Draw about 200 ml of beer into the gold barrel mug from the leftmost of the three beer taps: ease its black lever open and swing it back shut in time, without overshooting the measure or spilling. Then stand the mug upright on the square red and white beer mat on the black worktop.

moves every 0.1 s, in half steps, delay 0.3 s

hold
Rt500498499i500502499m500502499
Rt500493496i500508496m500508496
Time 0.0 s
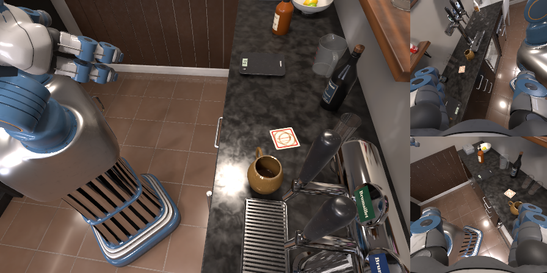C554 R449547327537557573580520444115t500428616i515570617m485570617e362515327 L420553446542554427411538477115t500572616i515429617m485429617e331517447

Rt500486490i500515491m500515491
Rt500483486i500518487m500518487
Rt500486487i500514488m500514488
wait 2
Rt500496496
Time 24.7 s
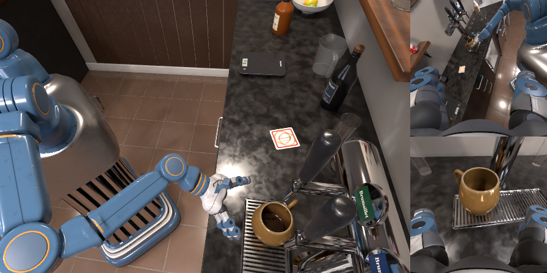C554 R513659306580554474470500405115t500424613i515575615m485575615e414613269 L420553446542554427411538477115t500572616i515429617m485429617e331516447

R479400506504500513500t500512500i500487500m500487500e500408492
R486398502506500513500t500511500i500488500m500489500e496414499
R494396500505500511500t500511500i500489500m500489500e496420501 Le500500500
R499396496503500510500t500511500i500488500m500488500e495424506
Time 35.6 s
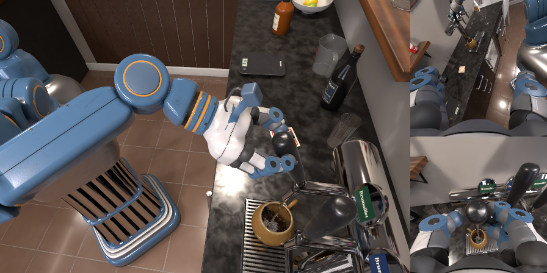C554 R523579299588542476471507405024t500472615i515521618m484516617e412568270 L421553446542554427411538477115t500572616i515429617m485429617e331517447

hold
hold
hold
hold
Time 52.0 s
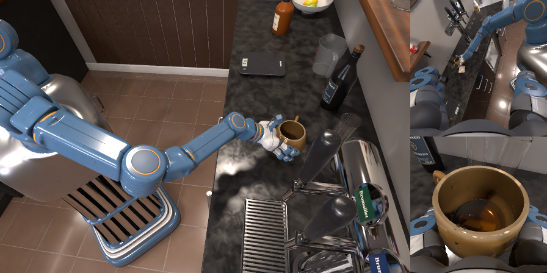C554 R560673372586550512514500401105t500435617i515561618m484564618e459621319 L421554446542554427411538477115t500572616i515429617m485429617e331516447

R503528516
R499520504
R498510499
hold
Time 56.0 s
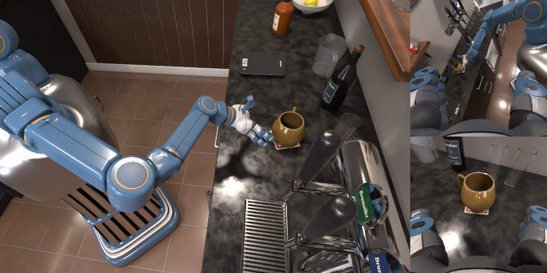C554 R537661378585550518520500402115t500419609i515580612m485580612e453617303 L421553446542554427411538477115t500572616i515429617m485429617e331517447

hold
hold
hold
hold
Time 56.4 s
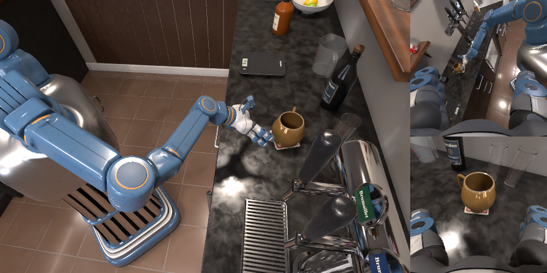C554 R537661378585550518520500402115t500419609i515580612m485580612e453617303 L421553446542554427411538477115t500572616i515429617m485429617e331517447

hold
hold
hold
hold
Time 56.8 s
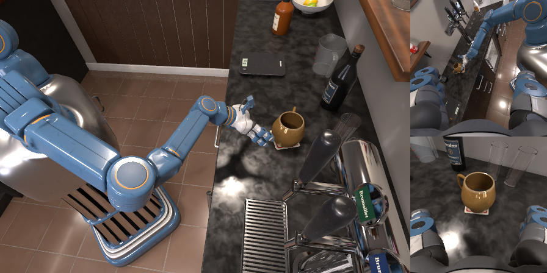C554 R537661378585550518520500402115t500419609i515580612m485580612e453617303 L421553446542554427411538477115t500572616i515429617m485429617e331517447

done
